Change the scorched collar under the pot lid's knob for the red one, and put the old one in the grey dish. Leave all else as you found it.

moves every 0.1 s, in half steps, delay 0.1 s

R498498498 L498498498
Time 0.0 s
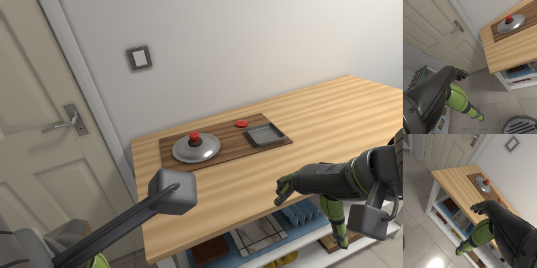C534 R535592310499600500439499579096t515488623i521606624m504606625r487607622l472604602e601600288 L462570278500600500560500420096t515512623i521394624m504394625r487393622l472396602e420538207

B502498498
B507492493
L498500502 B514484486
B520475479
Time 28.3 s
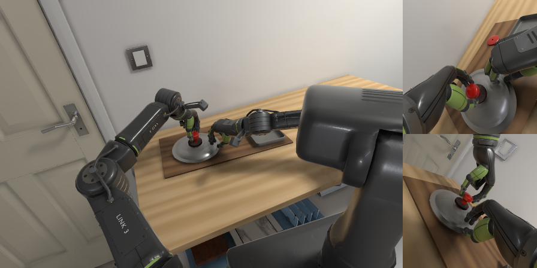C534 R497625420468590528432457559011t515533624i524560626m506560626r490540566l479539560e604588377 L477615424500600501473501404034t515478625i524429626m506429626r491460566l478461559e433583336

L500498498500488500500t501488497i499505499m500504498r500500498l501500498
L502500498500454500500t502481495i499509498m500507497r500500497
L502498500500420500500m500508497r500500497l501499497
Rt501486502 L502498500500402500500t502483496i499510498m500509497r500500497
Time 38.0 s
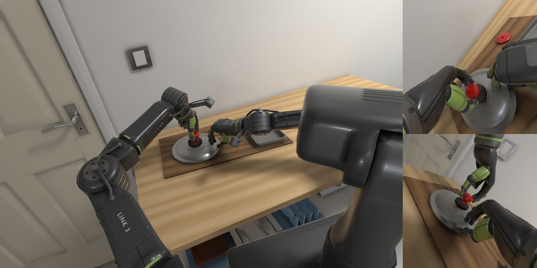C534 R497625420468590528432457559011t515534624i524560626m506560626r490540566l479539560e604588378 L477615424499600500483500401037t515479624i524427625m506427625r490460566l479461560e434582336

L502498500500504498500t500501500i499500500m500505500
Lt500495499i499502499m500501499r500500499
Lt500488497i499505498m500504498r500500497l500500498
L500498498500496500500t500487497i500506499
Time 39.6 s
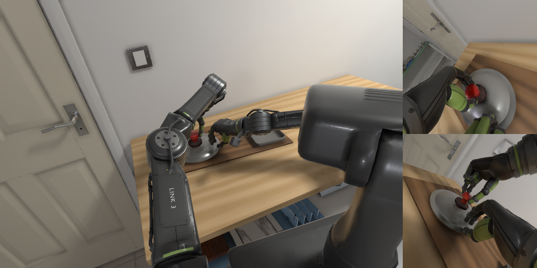C534 R498625420468590528432457559011t515534624i524560626m506560626r490540566l479539560e604588378 L477615424500600501598500481033t514477624i524430626m506430625r490459558l479460552e469576350

L498500498500572500500t500505500i500494500m500495500r500500501l501500501
L498498498500592500500t500506500i500493500m501494500r500500503l501501502
L500498498500604500500t500504500i500496500r500500504l501501503
L502498498500610498500m500498500r500500504l500501503
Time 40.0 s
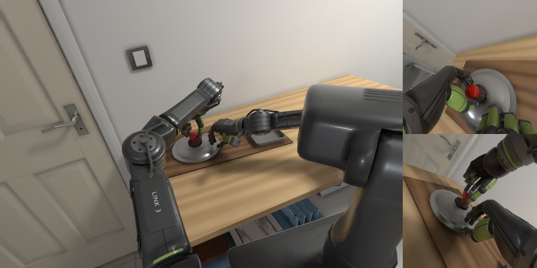C534 R498625420468590528432457559011t515534624i524560626m506560626r490540566l479539560e604588378 L477615424500600501580501441043t514482624i524424626m506425625r490459560l479461554e454574345

L500498498500612498500t501497500i500502500m500501500r500500505l500500505
L500496498500608500500t501493500i500506500m500505500
L500496498502600500500t500494500
L500496500502582498500t500495500i500506500m500505500
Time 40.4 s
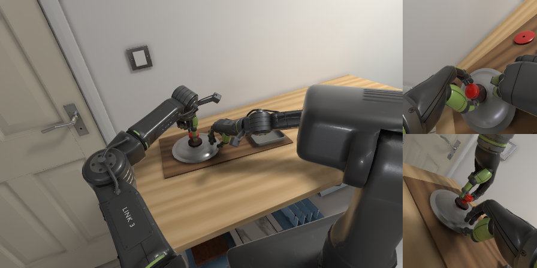C534 R497625420468590528432457559011t515534624i524560626m506560626r490540566l479539560e604588378 L477615424499600500511500401042t515482624i524424626m506424625r490460565l479462559e437579337

L498498502502544498500t500496500i500506500m500505500
L500498500t500501500i500501500m500505500
Lm500502500
L500498498500500500500t500493499i499505499m500502499r500500499l500500499
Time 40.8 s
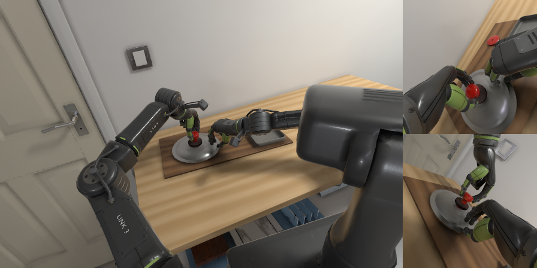C534 R497625420468590528432457559011t515534624i524560626m506560626r490540566l479539560e604588378 L477615424500600501473501404035t516479625i524429626m506429626r490460566l479461560e433583336

Lt500487497i499508498m500504498r500500497l500500497
Lt500486497i499509498m500506498l501500497
L500498500500486500500r500500497
L500500500500448500500m500507498r500500497l501499497
L502500498500418500500t501487497
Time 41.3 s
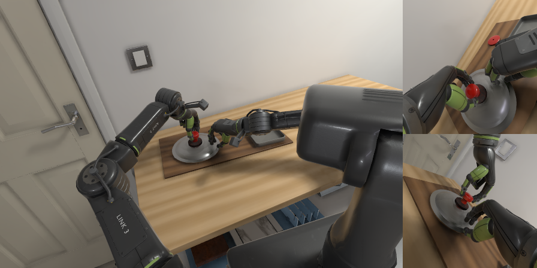C534 R497625420468590528432457559011t515534624i524560626m506560626r490540566l479539560e604588378 L477615424500600500477500403033t515477624i524430626m507430625r490460563l479461557e433583336

L502500498500402500500i499508498r500500497
L500500500500394500500t503485497i499509498m499508498r500500497l500500498
L500500500498392500500t503484497i499510498l500500498
L500500500498394500500t503482496r500499497l500500498
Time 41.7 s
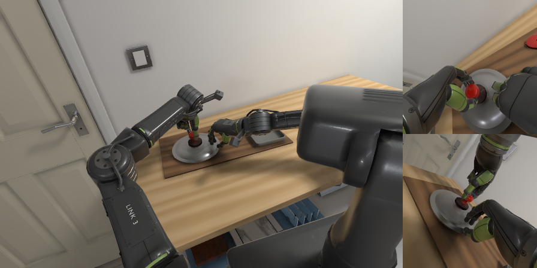C534 R497625420468590528432457559011t515534624i524560626m506560626r490540566l479539560e604588378 L477615424500600501555500416032t514477624i524430625m506430625r490460559l479460554e447574342

L500500498500400500500l500499498
L500502498500408500500i498509498
L500502498498430500500t502491498i499505499m500504499
L502502498498464500500t501500500i501500500m500501500r500501501l500501501
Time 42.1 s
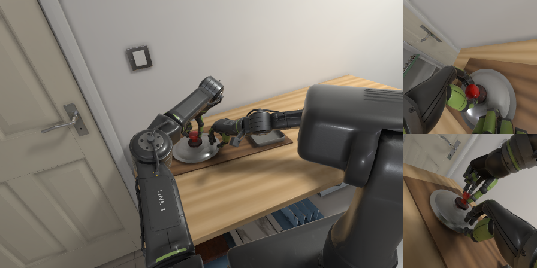C534 R498625420468590528432457559011t515534624i524560626m506560626r490540566l479539560e604588378 L477615424500600501594500467032t514478624i524431626m506431625r491459557l479460552e464575348

Rt499486502 L500502498500508500500t500502500i500498500m500498500
L500500498500554500500t500504500i500496500m500496500
L500500498500582500500t500507500i499492500m500493500r500500502l500500502
L500498498500596500500m500493500r500500502l501501502
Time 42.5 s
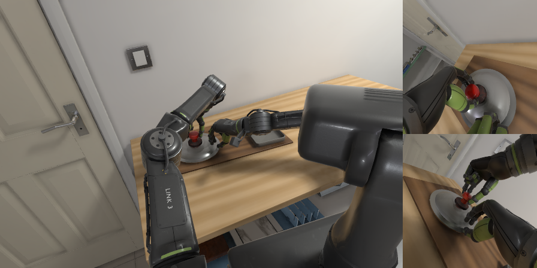C534 R498625420468590528432457559011t515534624i524560626m506560626r490540566l479539560e604588378 L477615424500600500590501457038t515481624i524428626m506427625r491460558l478461553e458574346

L500496498500606498500t500502500i500496500m500496500r499499504l500500505
L500496498500610498500m500499500r499500504
L500498498500610500500t501493500i500506500m500505500r499500506l500500505
L500498500502604500500
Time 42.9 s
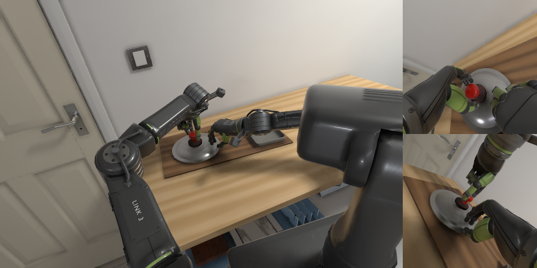C534 R497625420468590528432457559011t515534624i524560626m506560626r490540566l479539560e604588378 L477615424500600500542500409047t515484624i524422626m506422625r490459562l478461557e442576339

L498498500502598498500t500495500i499506500m500505500
L498496500502568498500t500496500i500506500m500505500
L498496500502528498500t500496500i500506500m500505500
Lt500501500i500501500m500505500
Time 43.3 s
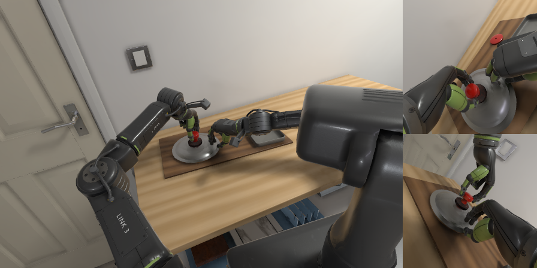C534 R497625420468590528432457559011t515533624i524560626m506560626r490540566l479539560e604588378 L477615424500600500476500403036t515479624i524428626m506428625r490460566l479461560e433583336

Lt500496499i499504499m500502499l500500499
Lt500489497i499507498m500504498r500500498l500500498
L502500498500472500500t501484497i499509498m500505498r500500497l501500497
L502498498500434500500t500488497i499507498l501499497
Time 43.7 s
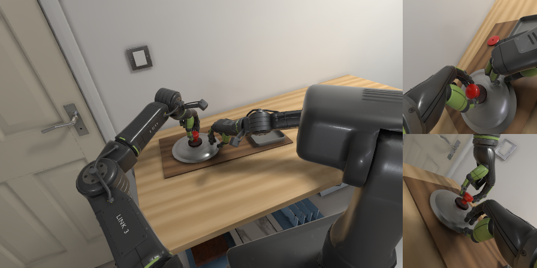C534 R497625420468590528432457559011t515533624i524560626m506560626r490540566l479539560e604588378 L477615424500600501482501402033t515478624i524430626m506430625r490460564l478461558e433582336

Rt500487503 L500498500498408500500t502488497i499508498m500506498r500500497
L500500500498398500500t502486497i499509498m500507498r500500497l501499497
L500500500500394500500
Rt500487502 L500500500500392500500t502484497i498510498m500507498r500500497l500500498
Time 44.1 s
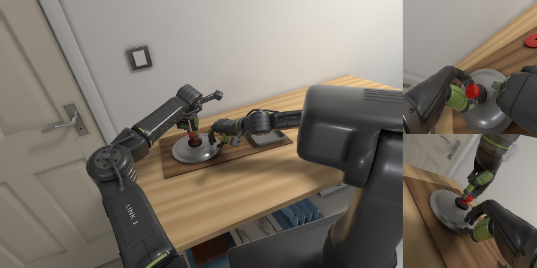C534 R498625420468590528432457559011t515534624i524560626m506560626r490540566l479539560e604588378 L477615424501600500553500415032t514478624i524430625m506430625r490460561l479460555e444575340

L500500498500396500500t503482496m500508498r500499497l500500498
L500500498498404500500l500500498
L500500498498414500500t503485497i499507498m500506498r500500498
L502500498500444500500t501494499i500503499m500502499r500501500l500500501
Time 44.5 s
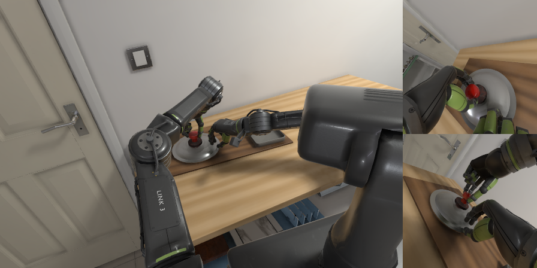C534 R498625420468590528432457559011t515534624i524560626m506560626r490540566l479539560e604588378 L477615424501600500594500465032t514478624i524431625m507431625r490459558l479460553e460574347

Lt500501500i500499500m500499500r500501502
Rt499486502 L500500500500526500500t500503500i500497500m500497500
L498500500500566500500t500505500i500496500m500496500
L498498498500588500500t500507500i500493500m500494500r500500502l500500502
